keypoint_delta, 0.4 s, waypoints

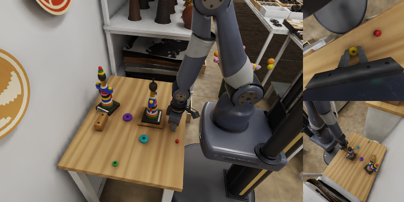R 126 664 536, 0 100 0, -36 0 -93, 28. Base. Camera 677, 2 68 73, 100 -2 0

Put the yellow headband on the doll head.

R498478501497501492503501510 B500500500
